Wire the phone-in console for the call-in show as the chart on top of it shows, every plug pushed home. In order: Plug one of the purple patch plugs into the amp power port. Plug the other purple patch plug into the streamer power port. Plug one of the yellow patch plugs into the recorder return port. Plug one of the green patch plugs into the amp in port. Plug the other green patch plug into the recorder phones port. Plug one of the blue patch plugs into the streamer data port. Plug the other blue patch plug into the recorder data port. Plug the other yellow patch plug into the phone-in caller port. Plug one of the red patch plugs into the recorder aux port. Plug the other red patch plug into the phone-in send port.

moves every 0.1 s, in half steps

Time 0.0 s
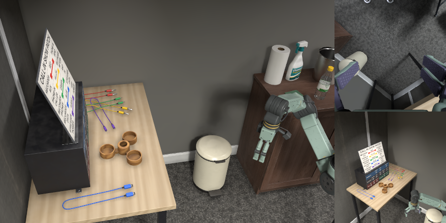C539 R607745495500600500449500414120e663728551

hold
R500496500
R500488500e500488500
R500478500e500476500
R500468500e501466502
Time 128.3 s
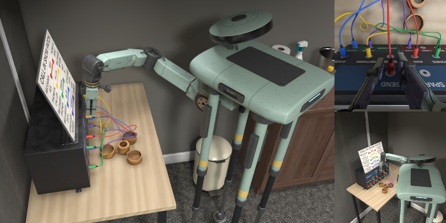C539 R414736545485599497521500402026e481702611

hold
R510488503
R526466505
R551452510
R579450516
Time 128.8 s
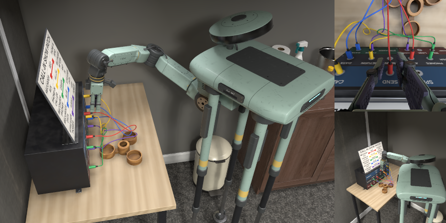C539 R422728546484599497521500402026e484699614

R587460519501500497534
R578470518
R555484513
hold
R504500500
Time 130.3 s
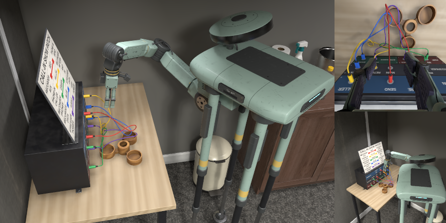C539 R436723550485599497521500402060e492695622

done
